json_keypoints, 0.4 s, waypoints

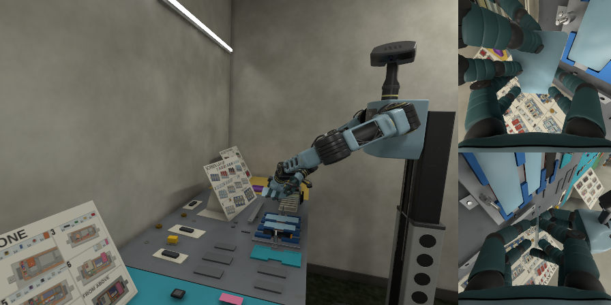R 480 -21 142, 56 63 -53, 0 65 76, 11, tips 19 -13 131, 19 14 131, -19 14 131, -19 -13 131. L 537 -3 138, 36 -62 -69, 1 75 -67, 50, tips 18 34 132, 19 -33 132, -19 -32 131, -19 32 131. Base. Camera 372 1243 521, 30 -94 -15, -95 -31 2
{"right": {"points": [412.7, -96.8, 205.8, 480.2, -31.2, 129.8, 480.3, -11.2, 153.4], "thumb": [18.6, -13.3, 130.8], "index": [18.6, 13.9, 131.4], "middle": [-18.6, 13.7, 130.6], "ring": [-18.6, -13.3, 130.9]}, "left": {"points": [493.8, 72.3, 221.4, 537.1, 23.6, 114.7, 536.4, -28.8, 161.4], "thumb": [18.3, 33.6, 131.6], "index": [18.6, -32.8, 131.5], "middle": [-18.6, -31.7, 131.2], "ring": [-18.6, 32.0, 131.4]}, "base": [0.0, 0.0, 0.000]}

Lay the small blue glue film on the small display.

{"right": {"points": [380.3, -142.4, 236.2, 447.9, -83.4, 155.0, 448.0, -61.3, 177.1], "thumb": [18.6, -13.5, 130.8], "index": [18.6, 14.4, 131.4], "middle": [-18.6, 14.2, 130.6], "ring": [-18.6, -13.8, 130.9]}, "left": {"points": [493.8, 72.3, 221.4, 537.1, 22.5, 115.6, 536.4, -27.7, 160.4], "thumb": [18.3, 32.1, 131.1], "index": [18.6, -30.7, 130.5], "middle": [-18.6, -30.9, 131.2], "ring": [-18.6, 30.8, 131.4]}, "base": [0.1, 0.0, 0.000]}
